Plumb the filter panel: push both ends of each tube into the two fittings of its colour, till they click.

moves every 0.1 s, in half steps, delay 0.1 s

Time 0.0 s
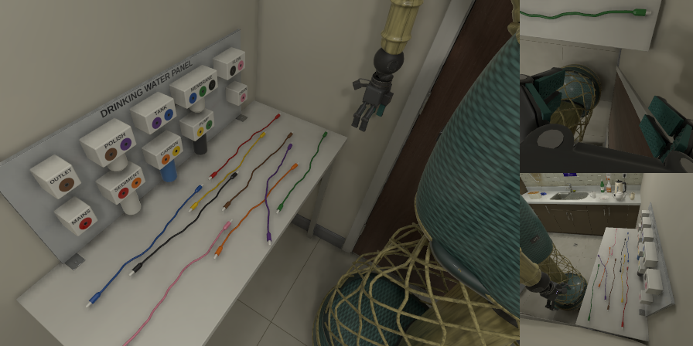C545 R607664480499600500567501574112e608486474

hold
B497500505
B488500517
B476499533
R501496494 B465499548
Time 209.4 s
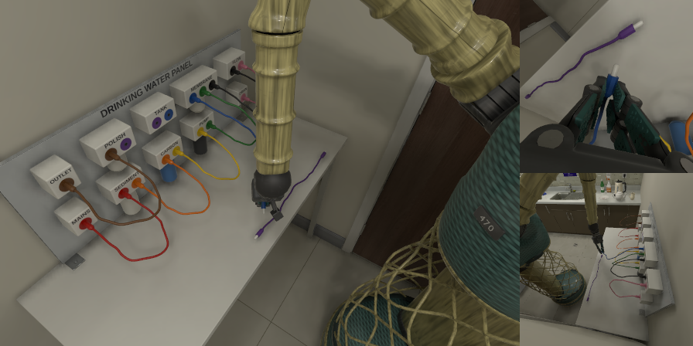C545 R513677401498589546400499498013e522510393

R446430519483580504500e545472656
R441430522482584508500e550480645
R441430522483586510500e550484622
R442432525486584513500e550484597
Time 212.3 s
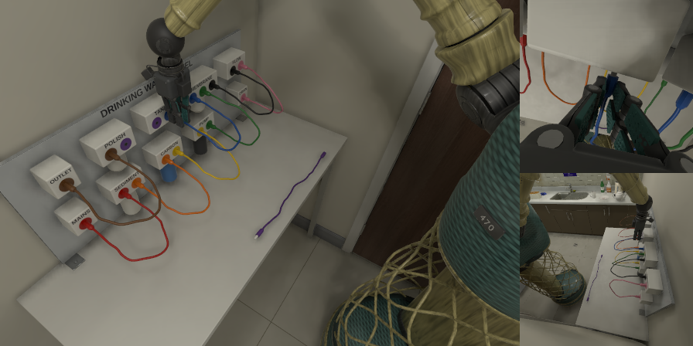C545 R452634437498600501554500584013e543497441

R488498505499498498500
R481498510497500495500
R478500513500500498500
R481500512503498505500
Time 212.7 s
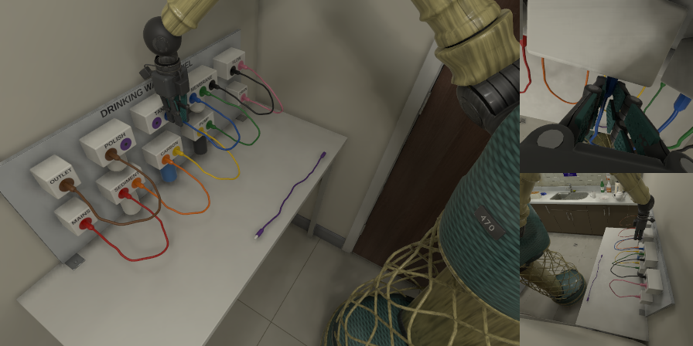C545 R451634438501600500554500584013e542499443

R481504512507500512500
R481506510508500517500
R485502509506500510500
R483500510501500502500
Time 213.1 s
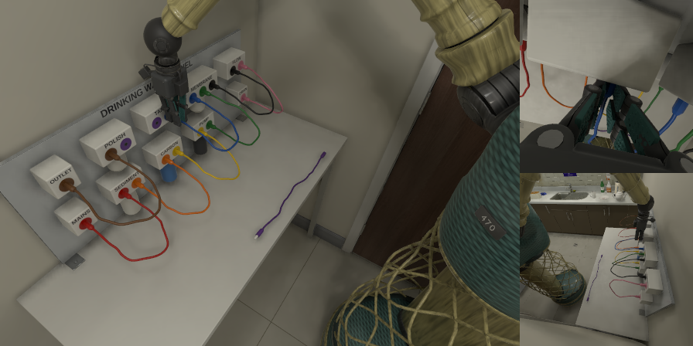C545 R450634438496600503554500584013e542498440

R483498510500500500500
hold
hold
R491500504
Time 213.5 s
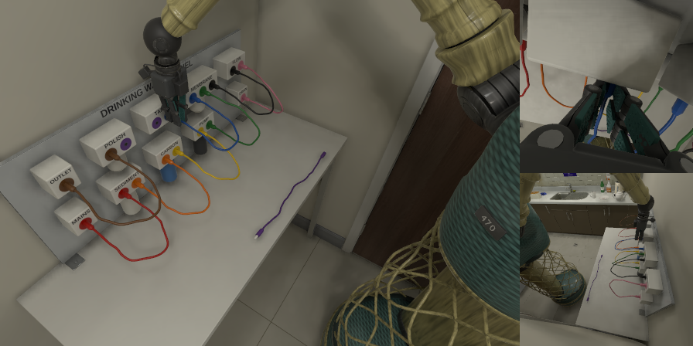C545 R450634438498600502554500584013e542499441

R498500501501500504514
R498500500
hold
hold
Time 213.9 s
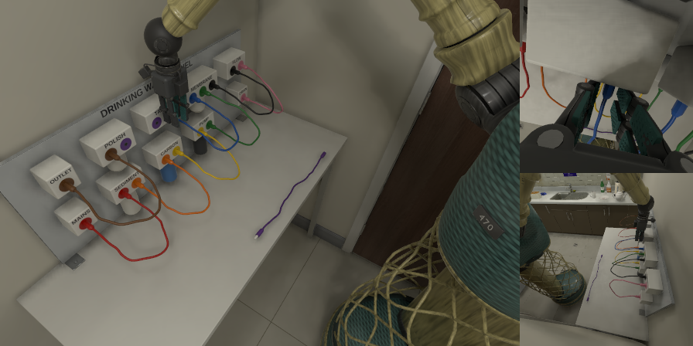C545 R449634439496600502554500584027e542498441

R502496499
R498490501
R498480501
R513472491500496500503e521482505
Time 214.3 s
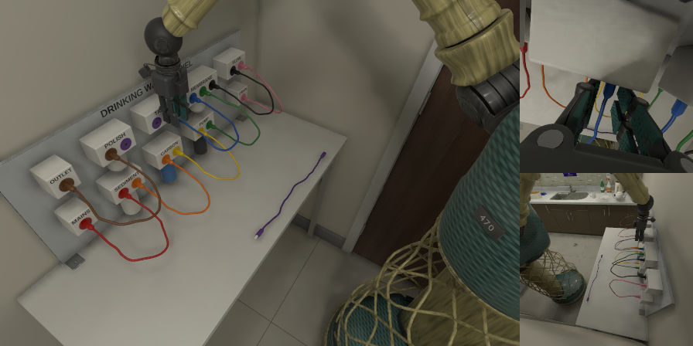C545 R449633439496600503554500584027e543498440

R535468476500490500500e532470504
R557472463500482500500e539462502
R571482454500474500500e543460503
R584504445500464498500e538468504
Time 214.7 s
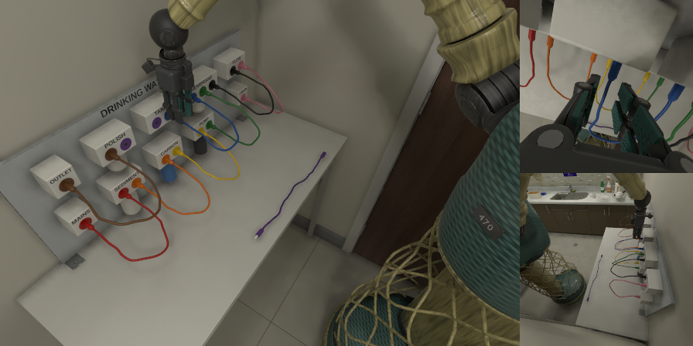C545 R456628434495600502547500588030e549492441

R591526443500458498500e530478503
R593544441500454498500e517488504
R592554439500450498500
R589564440499446498500
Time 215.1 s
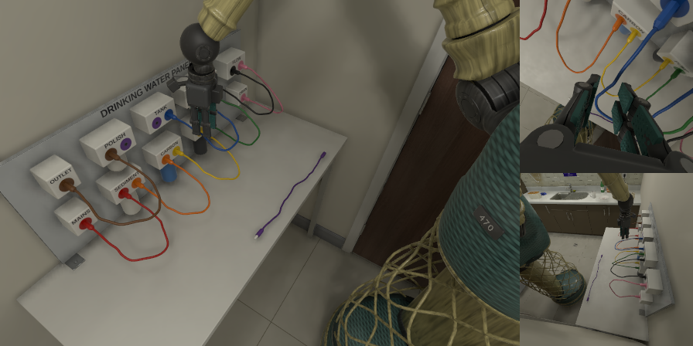C545 R475632422495600501519500598030e556486441

R587570442499446498500
R584574445499446498500
R579578448499446498500e458522469
R572586450500446498500e446530453
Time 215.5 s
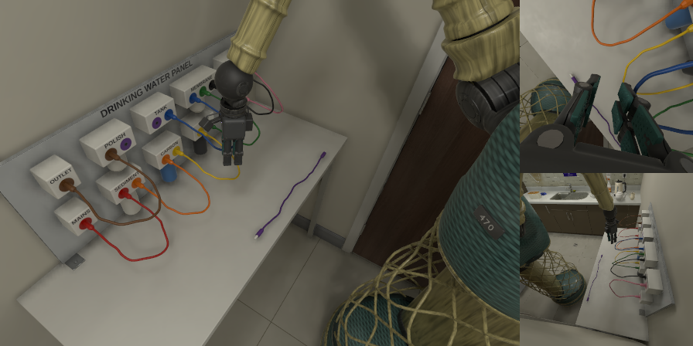C545 R494647409495600499478500598030e552487437

R566592453500446498500e433538429
R558598457500448498500
R551602463499452498500
R538594472499462498500
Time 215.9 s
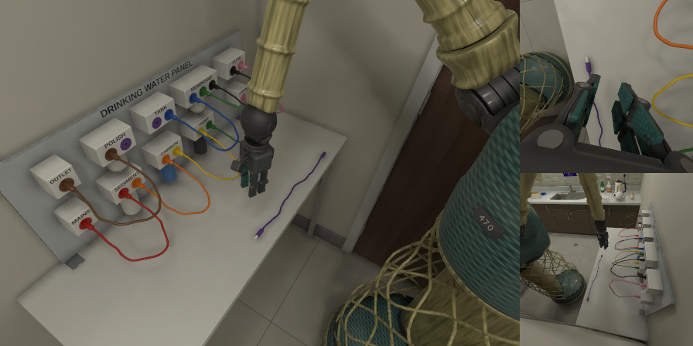C545 R508667400497600498441499581030e537495420

R528582480500470500500
R520572485500474500500
R516566486500478500500
R510554492500484500500
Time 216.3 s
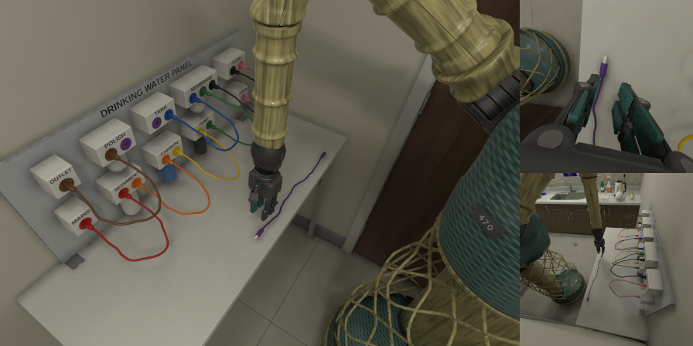C545 R515686395498600498423500564030e523509388

R503538497500490502500e481544444
R500520498500494502500e491524479
Re497508495
Re500500498
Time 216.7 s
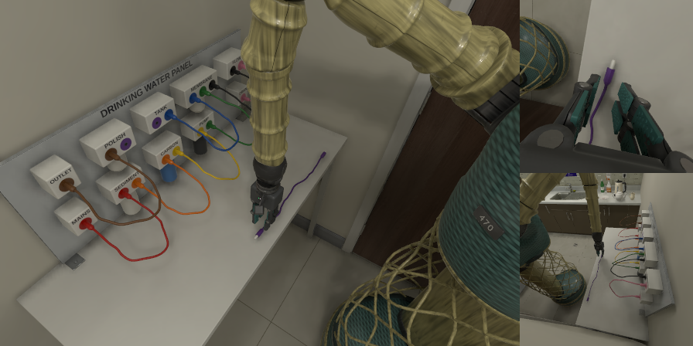C545 R516696394498600497418500557030e518520374

R500498500
hold
hold
R500530500500500500497
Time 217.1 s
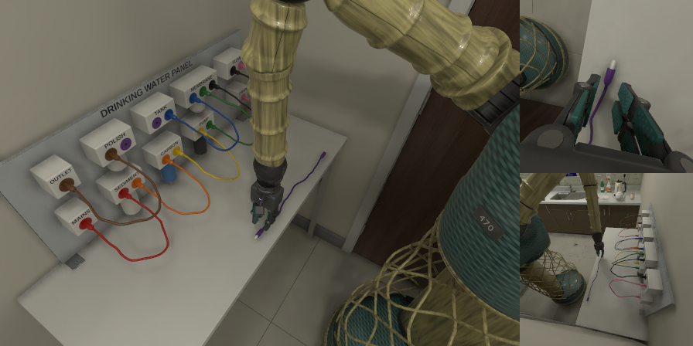C545 R516696394498600497418500557030e518520374

R498556500500498500500e475566459
R498558500e477566461
R497540497e487546472
R502520499e494524484
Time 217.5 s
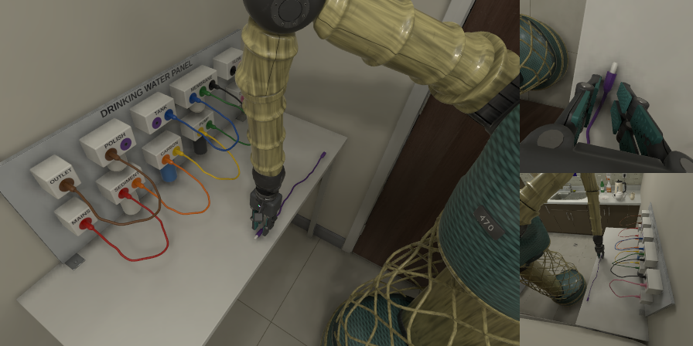C545 R515705394498600497417500556027e515530369

Re499508489
R500504500500500500473
hold
R498504501
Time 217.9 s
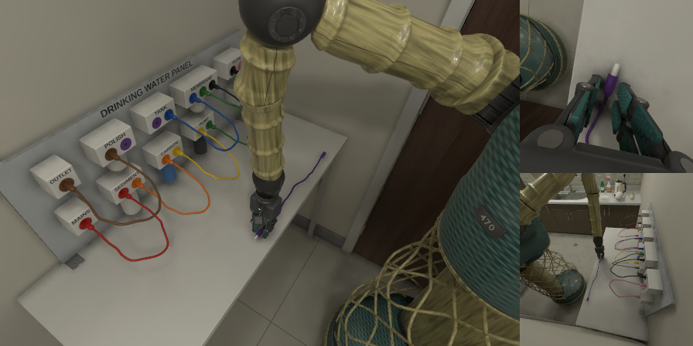C545 R516707393498600498417500556024e514532368

hold
hold
hold
hold
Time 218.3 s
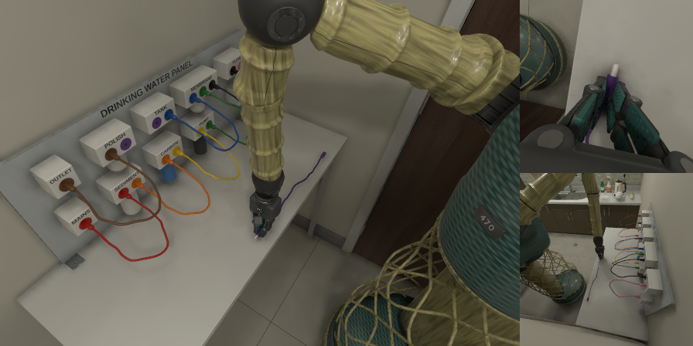C545 R515707393498600498417500556012e514532367

hold
R498490500500502500500
R496476501500506500500
R487454501500512500500
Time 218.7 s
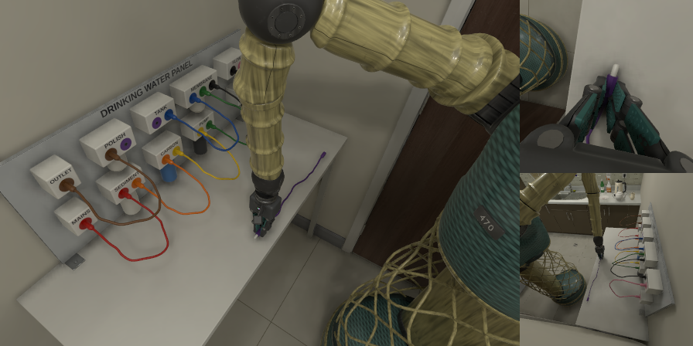C545 R515705393498600498418500557012e514532368

R477436500500520500500
R468426498500526500500
R459422500500532500500
R445416498500540500500
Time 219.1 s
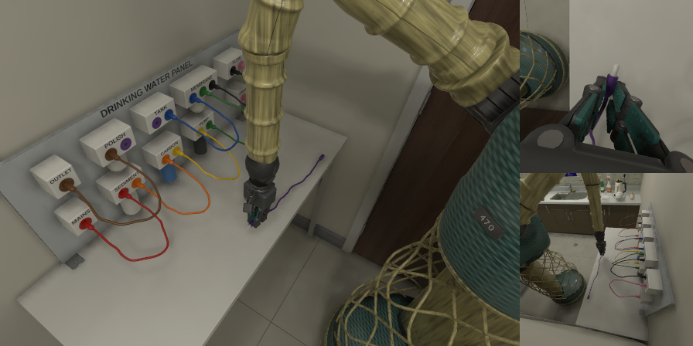C545 R509692393497600498428499570012e518517385

R429412496500548500500
R419410496500554500500e550456622
R412412496500558500500
R408416495500558500500
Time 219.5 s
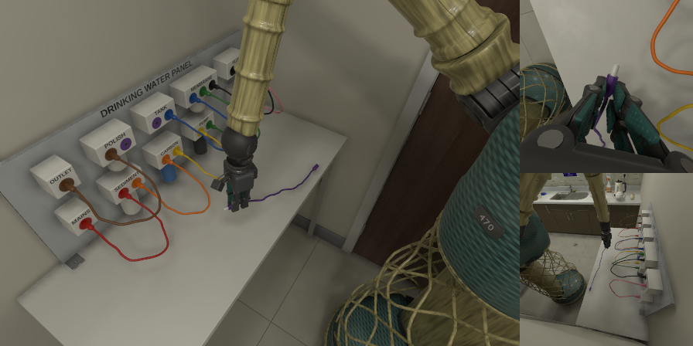C545 R494672393497600499459500591012e529503415

R409416493500560500500
R407416493500560500500
R406418497502558500500e515480491
R405422499501556502500
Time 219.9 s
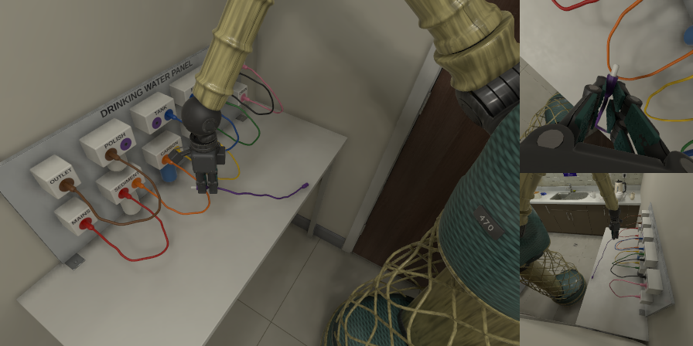C545 R474654392498600500503500600012e535498421

R402426502500554502500
R405434509500548500500
R407446516500540500500
R419462519501532502500e484518492
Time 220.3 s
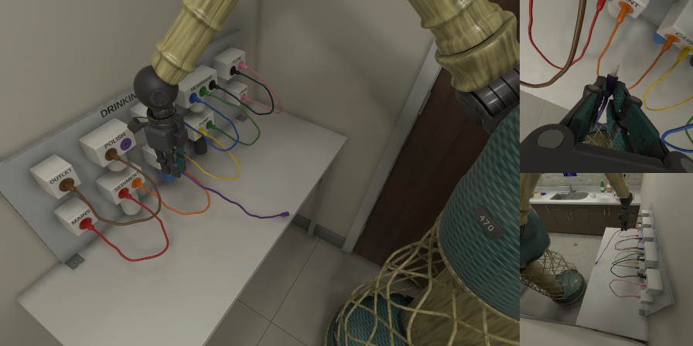C545 R453638394499600501540500592012e536496418

R433474520501522502500e482520498
R452484517500514502500
R470492513
R484498506
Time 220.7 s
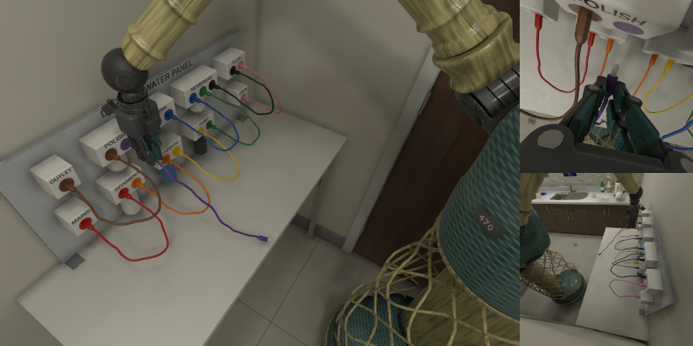C545 R440633398498600501554500584012e532500417

hold
R500500500
hold
hold
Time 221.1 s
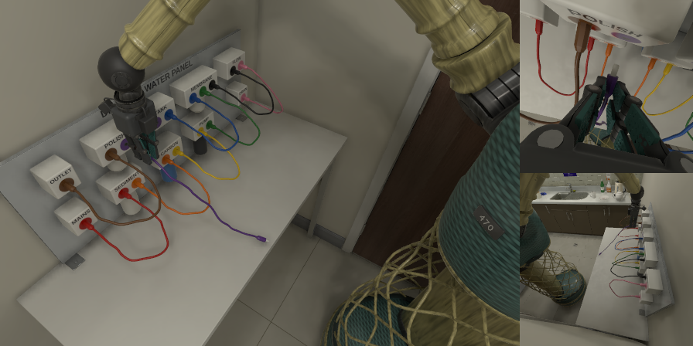C545 R438633399498600501553500584012e531501417

R487498509
R473498516
R471500517
R476502514
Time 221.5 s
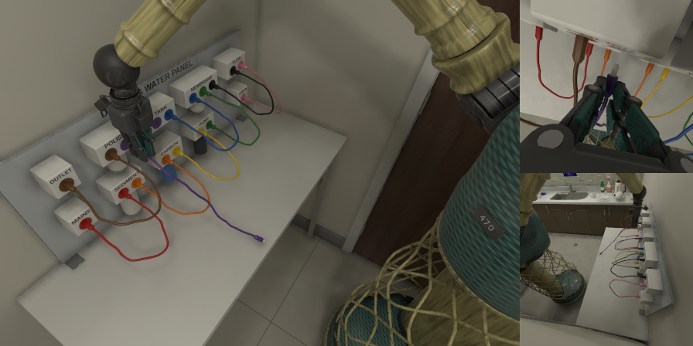C545 R435633401498600501553500585012e530503418

R482498512
R485496509
R493498504
hold
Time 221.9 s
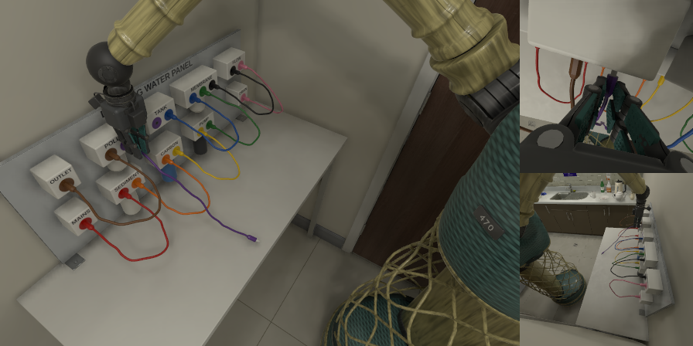C545 R431633403498600501554500584012e528506419

hold
R488498507500500498500
R481496512497500495500
R476498514500500500500
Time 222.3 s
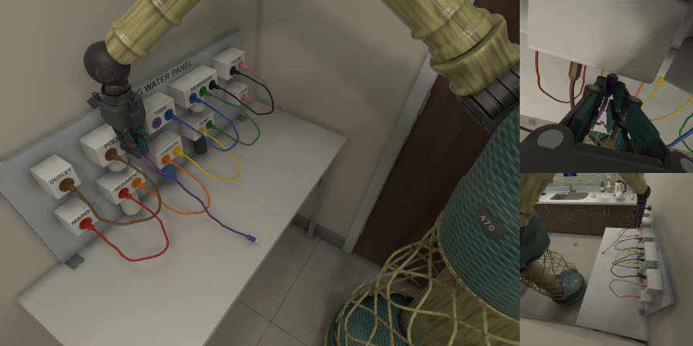C545 R430633404500600500554500584012e527507419

R478500513502500507500
R478502513509500515500
R478504513510500517500
hold
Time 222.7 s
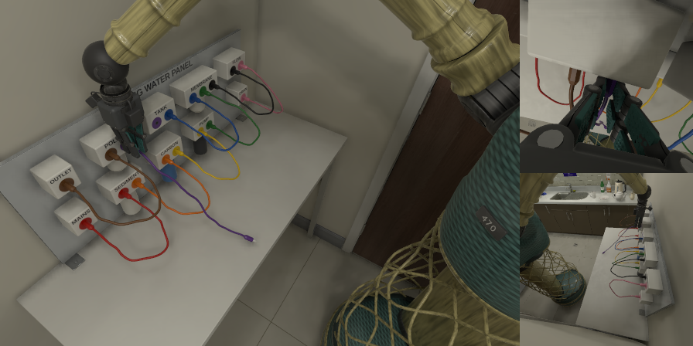C545 R429633404498600502554499584012e526508419

R478498515501500504500
R478496515500500502500
R478498515
hold
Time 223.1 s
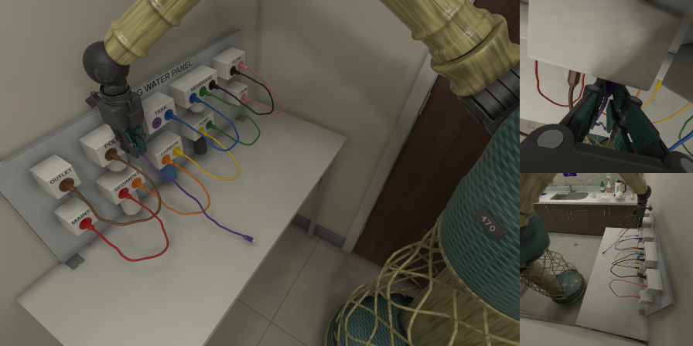C545 R429633405498600502554500584012e527508418

hold
hold
R483496510500500500500
R483496510499500498500
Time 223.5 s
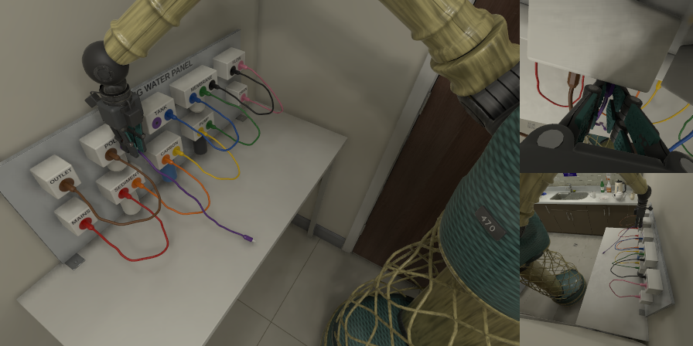C545 R428633405498600501554500584012e526508419

R483500510504500507500
R485502511508500517500
R483500510505500512500
R482498512501500502500
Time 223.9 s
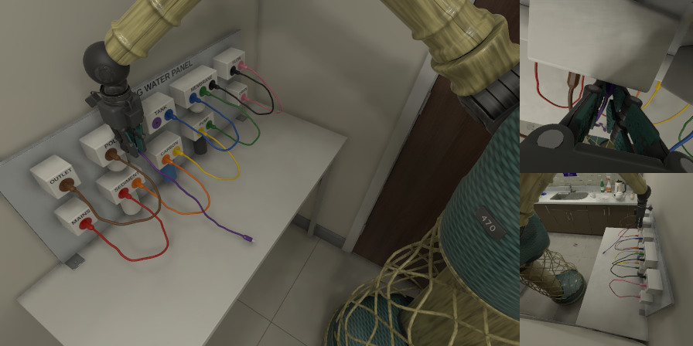C545 R428633405496600503554500584013e527508418

hold
hold
R490498506
R495498503501500504514
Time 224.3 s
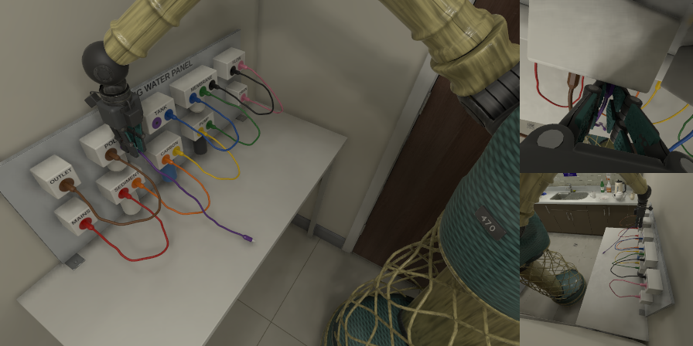C545 R428633405498600502554500584012e526508418

R498498501
hold
hold
hold
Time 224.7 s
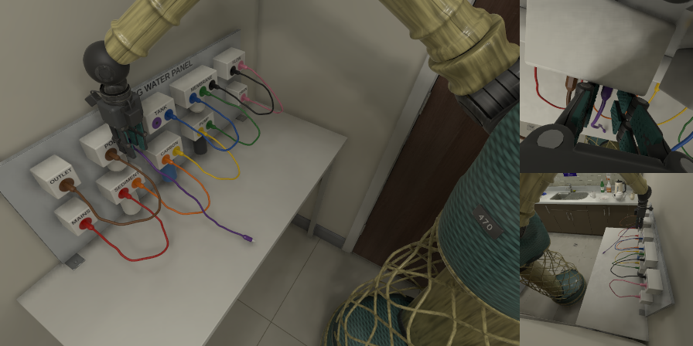C545 R428633406496600502554500584027e527507418

R498490501
R497480505500502498500
R511472499499508498503
R532470489499516498500e522470502
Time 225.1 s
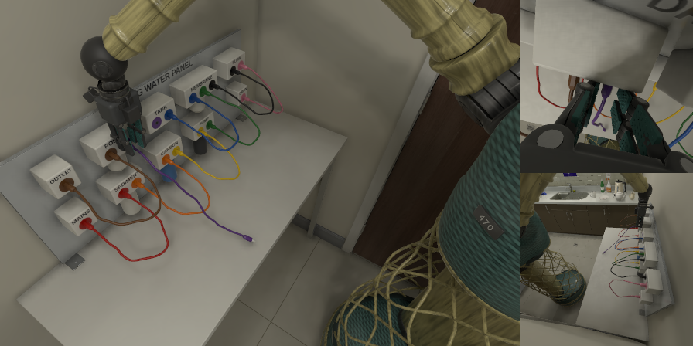C545 R428631406497600502555500584027e528506418

R554476481497528497500
R570488476495540495500
R581512475492554492500
R587534473488564491500
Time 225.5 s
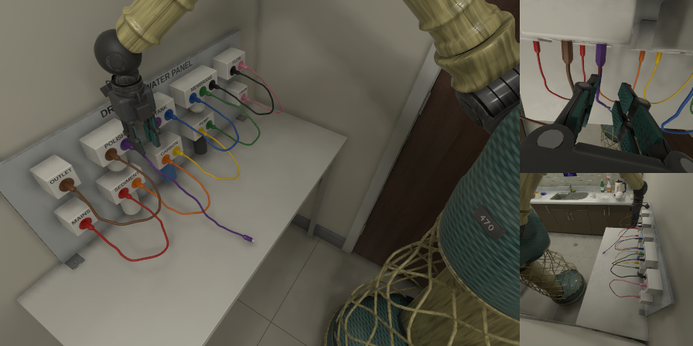C545 R440627402500600499573501568030e533498417

R591552476484574490500
R591560476484578492500e513488505
R586564477483580496500e511492513
R582564477482580499500e510494517
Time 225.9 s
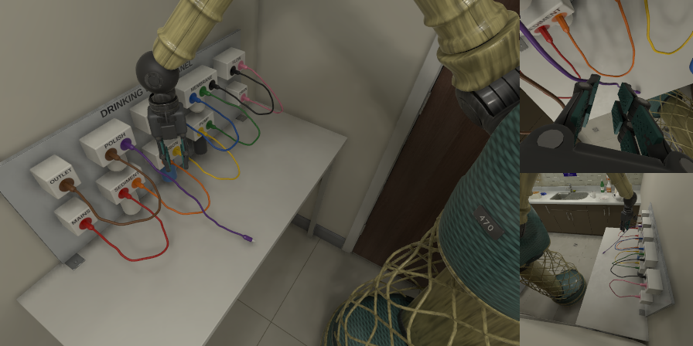C545 R459639396502599487598500519030e537493415

R580562479481580501500e509496523
R578562478481580503500
R578562478482580508500
R578562478483578510500
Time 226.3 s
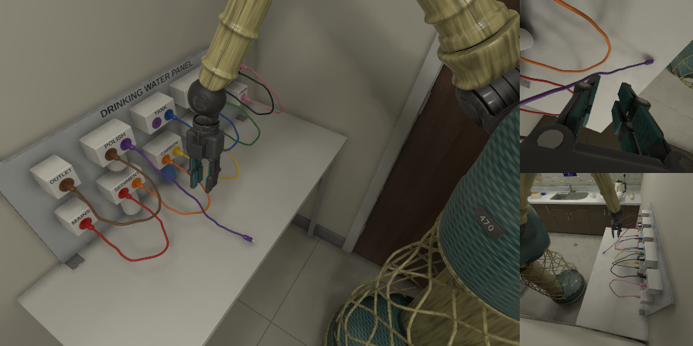C545 R476653391488596475591500459030e539492419

R580564479486578513500
R580566479488578515500e482566595
R575570480490576516500e468592595
R569570480492570516500e454618583
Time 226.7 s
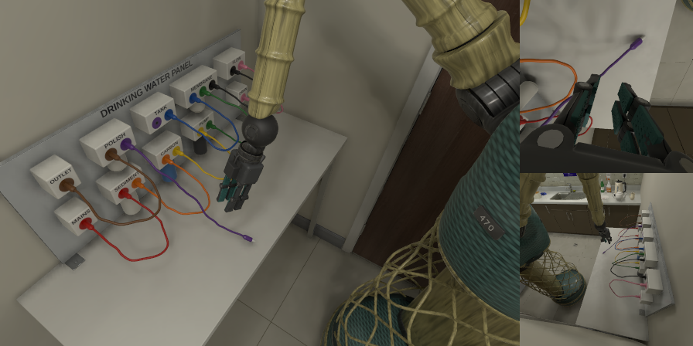C545 R493667386465591479552500414030e537501435

R558572482494562515500e446630559
R547570485497556514500
R536566487499548512500
R525560490499538510500
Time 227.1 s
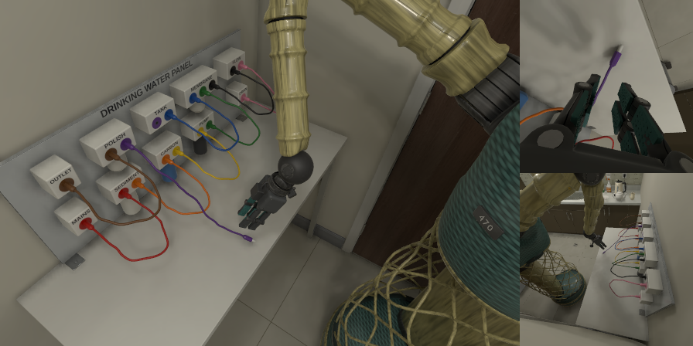C545 R505683383450587496508500400030e526527447

R514550493500528508500
R505534497501516504500
R499518498500506502500
R499506498
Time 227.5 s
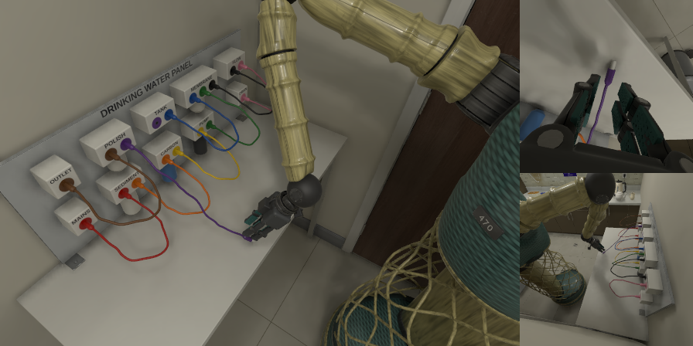C545 R507692382447584506489501401030e518545445

hold
hold
hold
hold
R485524502500500500497e490514489
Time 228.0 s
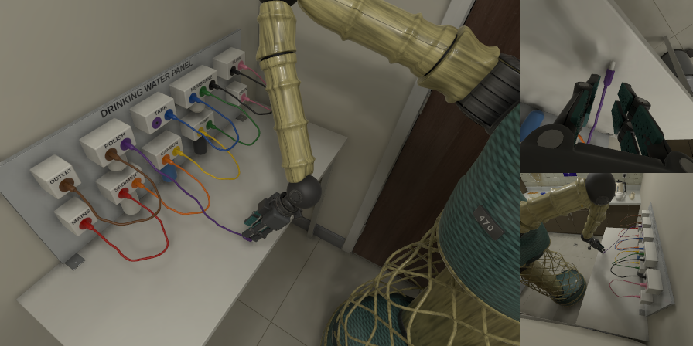C545 R507693382447584506489500401030e517546445

R470546503
R468546502500498500500
R479532503
R491516502
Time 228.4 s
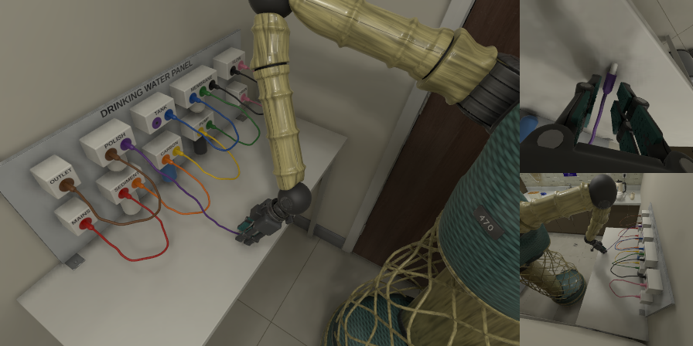C545 R502701383447584506490500401027e515551443

hold
hold
R500500498500500500473
hold
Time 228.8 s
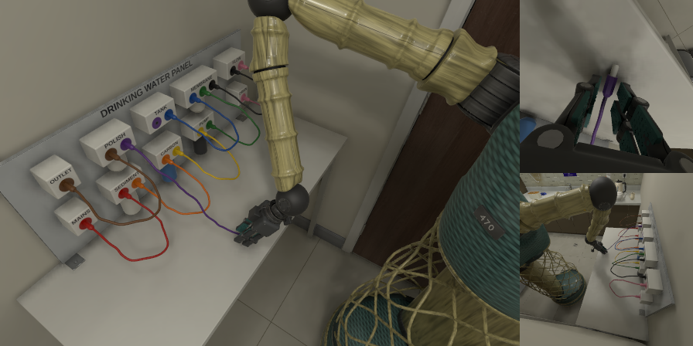C545 R501702383446584505490500400026e515553443

hold
hold
hold
hold
R506488501500496498500
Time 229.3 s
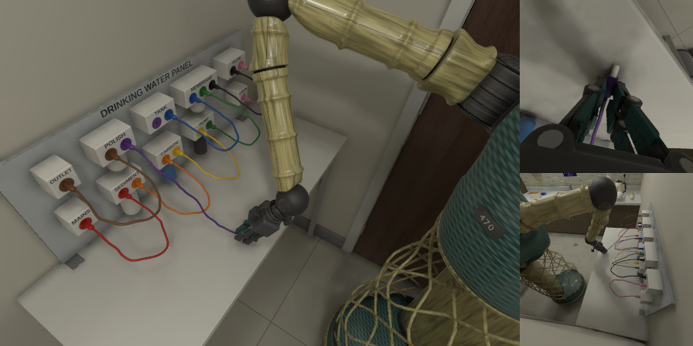C545 R501702383446584505490500400012e515553443

R512474501500490498500
R514454503499478496500
R513438507500464492500
R507426514503454488500e560406555
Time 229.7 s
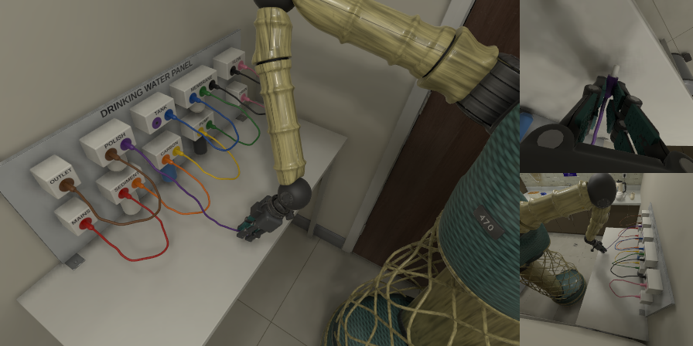C545 R503697383448585501499500400012e517547446

R499420518503446486500e579406572
R491424520504440484500e578400551
R481428524506438485500e560380490
R475430527507436487500e541364428
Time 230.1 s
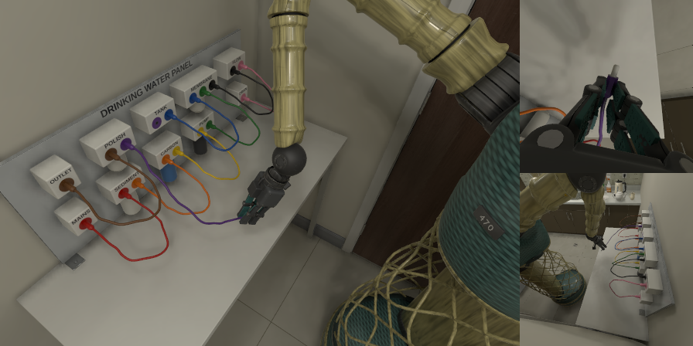C545 R503681387459590484538500407012e532527458

R465428532512428486500e530362388
R459426539514420485500
R456424544516418487500
R454428544519418490500e516432388
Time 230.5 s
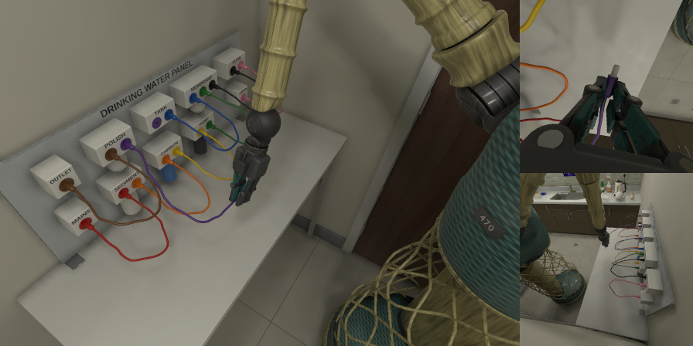C545 R497666394479594473580500440012e540500439

R450430541520418493500e513454415
R449432539520418495500e511466433
R443432537519418499500
R437436538520416501500
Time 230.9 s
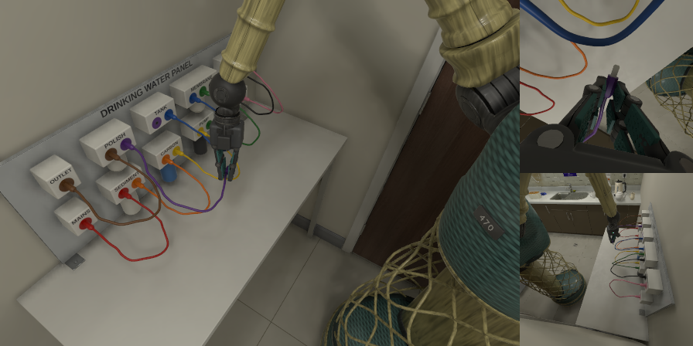C545 R487651403499598479600500497012e544488422

R426442539519416505500
R420450540517420506500
R417462541515428508500
R417472543510438509500
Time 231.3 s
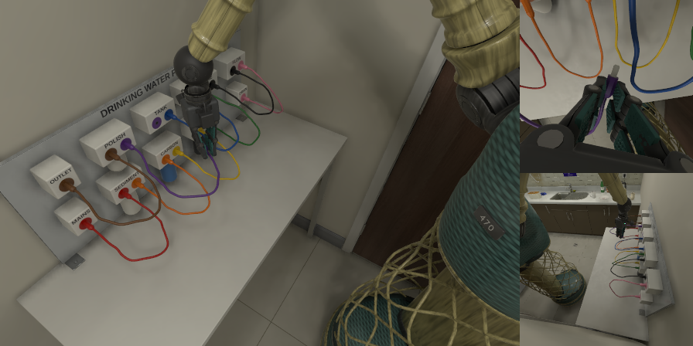C545 R472638412504600494583500555012e545487418

R429482538508452508500e489524536
R442490533504466507500e490522532
R462494521503482505500e491516518
R477496511501492502500e493510511
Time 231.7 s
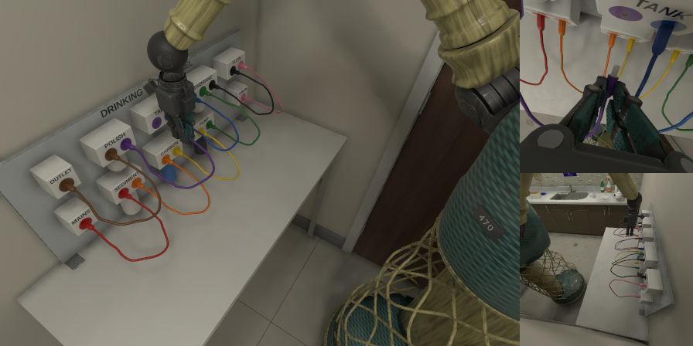C545 R456634421499600501557500582012e542491424

hold
R498500500
hold
hold
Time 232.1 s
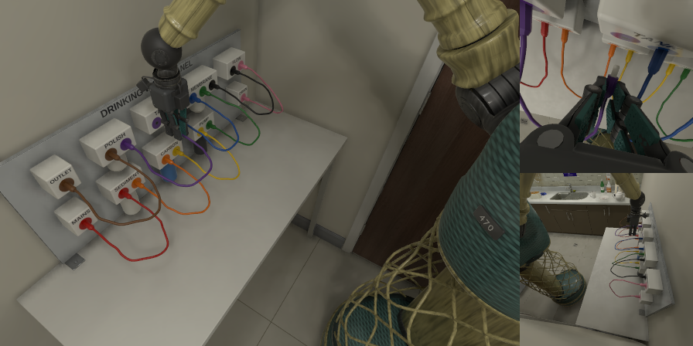C545 R453633422498600501554500584012e541493426

R485500509
R471502515
R471504517
R476502514
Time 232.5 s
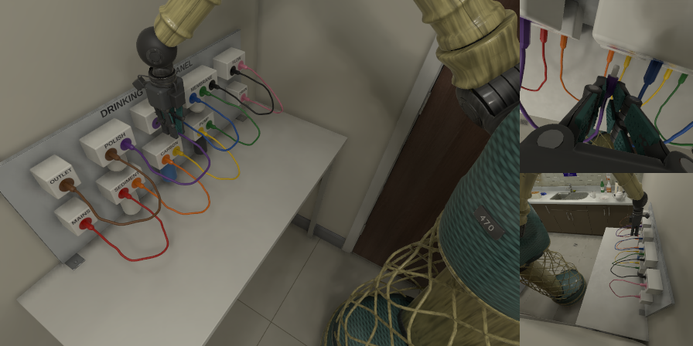C545 R449634424498600501554500584012e539495427

R481498512
R485496509
R491498504
hold
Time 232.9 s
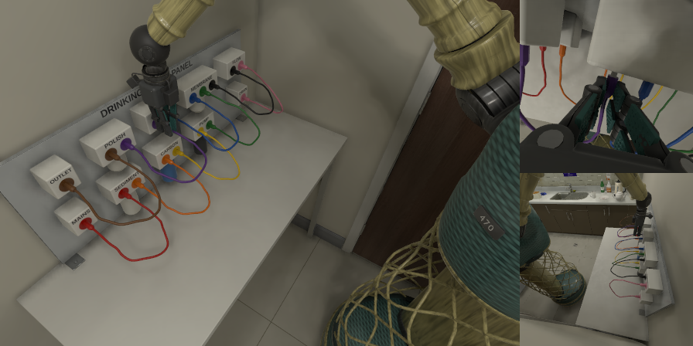C545 R446634427499600501554500584012e537498428

hold
R488498507498500500500
R481496512497500497500
R476498514500500500500
